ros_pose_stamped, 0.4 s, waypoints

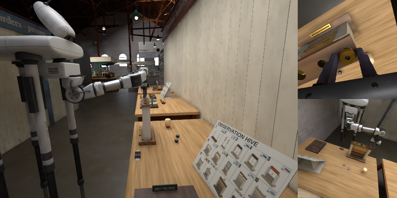R 652 448 328, 0 0 -100, 25 97 0, 38. Base. Camera 635 -913 560, 4 98 -19, 100 -4 -3
pose: {position: {x: 0.6516, y: 0.4478, z: 0.3276}, orientation: {x: -0.124, y: -0.992, z: -0.002, w: 0.000}}
gripper: {position: 0.0380}
base: {forward: 0.0000, left: 0.0000, turn_left: 0.000}

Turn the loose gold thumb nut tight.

pose: {position: {x: 0.6509, y: 0.4473, z: 0.3271}, orientation: {x: 0.298, y: -0.955, z: -0.003, w: 0.000}}
base: {forward: 0.0001, left: 0.0000, turn_left: 0.000}
